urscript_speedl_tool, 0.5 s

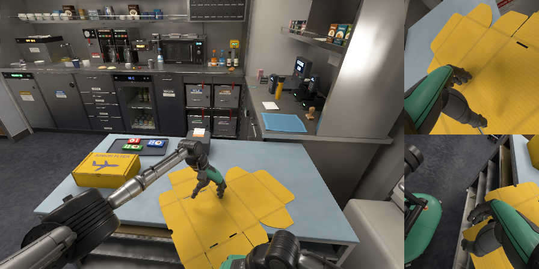R 77 588 182, 15 97 -16, -91 20 36, 40, tips 15 19 124, 24 74 125, 7 74 126, -10 41 66, -22 39 59. L 16 563 487, -24 97 -6, -94 -25 -24, 90, tips 15 5 124, 21 -100 126, 4 -99 126, -12 -100 122, -28 -97 105. Base. Head 13 30. Camera 594, 0 52 85, 100 1 0

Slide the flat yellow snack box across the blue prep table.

speedl(in_tool([-0.128, -0.190, 0.023, 0.01, 0.15, -0.01]), a=5) # right
rq_move(150) # right
set_thumb([0.000, 0.000, 0.000]) # right
set_index([0.000, 0.000, 0.000]) # right
set_middle([0.000, 0.000, 0.000]) # right
set_ring([0.000, 0.000, 0.000]) # right
set_little([0.000, 0.000, 0.000]) # right
speedl(in_tool([0.000, 0.000, 0.000, 0.00, 0.00, 0.00]), a=5) # left
rq_move(15) # left
set_thumb([0.000, 0.000, 0.000]) # left
set_index([0.000, 0.000, 0.000]) # left
set_middle([0.000, 0.000, 0.000]) # left
set_ring([0.000, 0.000, 0.000]) # left
set_little([0.000, 0.000, 0.000]) # left
set_base([0.000, 0.000, 0.000])
set_head([0.00, 0.00])
